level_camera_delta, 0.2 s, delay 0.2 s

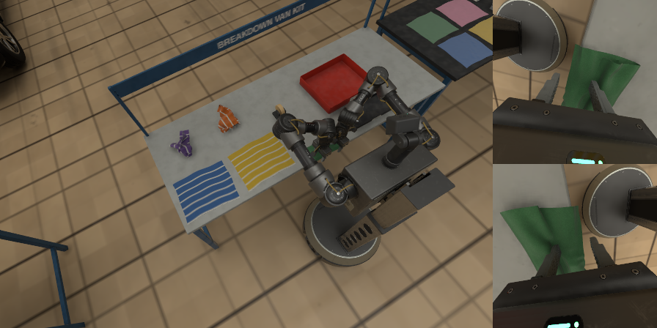R 415 1392 794, 1 100 -3, 53 -3 -85, 56. L 311 1392 734, 1 100 -2, -54 3 84, 56. Base. Camera 1407, -8 89 45, 100 9 0

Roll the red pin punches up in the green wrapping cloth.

R491502516500500500501 L492502515500500500501 B500500500
